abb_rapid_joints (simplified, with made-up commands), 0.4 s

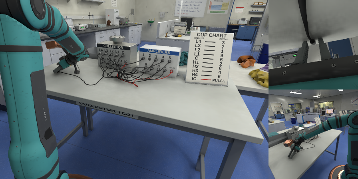R joints -19 5 115 63 63 -108, 609 377 16, -7 81 -58, -100 -9 0, 27. Camera -182 -386 364, 86 26 -43, 30 -95 3
MoveAbsJ [-19.2,4.8,114.6,62.7,62.7,-108.3], v10, fine, tool0;
g_MoveTo 27.1;

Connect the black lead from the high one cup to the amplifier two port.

MoveAbsJ [-19.2,4.9,114.6,62.8,62.7,-108.4], v10, fine, tool0;
g_MoveTo 0.1;
